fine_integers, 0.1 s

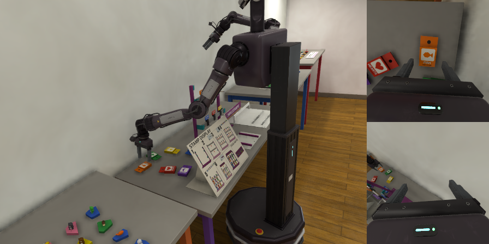R 628 -223 582, 51 54 -66, 75 -66 4, 110. L 469 572 59, -2 17 -99, 99 13 0, 74. Base. Camera -669 1218 800, 69 -60 -39, -69 -72 -11
62772,-22287,58196,-23752,-10961,-10912,11000,46907,57193,5851,-19788,-22660,-1686,7412,0,0,0

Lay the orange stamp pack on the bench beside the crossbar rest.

62811,-22277,58175,-23756,-10960,-10902,11000,46826,57819,3438,-19798,-22637,-1696,7412,-5,-26,-1
